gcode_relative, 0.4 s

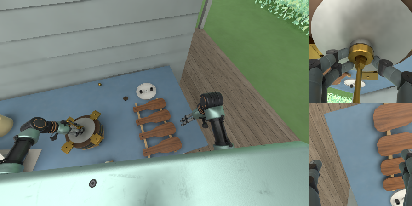R 359 -271 246, 0 0 -100, 0 100 0, 126, tips 0 -75 146, 12 74 147, -12 74 147. L 418 441 168, 24 -34 -91, 73 68 -6, 31, tips 0 26 145, 12 -25 147, -12 -19 145. Base. Camera 121 -7 917, 50 -5 -87, -10 -99 0

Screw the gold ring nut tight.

T1 G91 G1 X-0.3 Y0.0 Z0.1
T2 G91 G1 X4.1 Y-1.5 Z1.5 A-0.4 B-0.4 C0.5 S15.5
T2 M100 (thumb) 0.0 2.6 1.3
T2 M100 (index) 0.0 -2.1 1.1
T2 M100 (middle) 0.0 -3.0 1.0
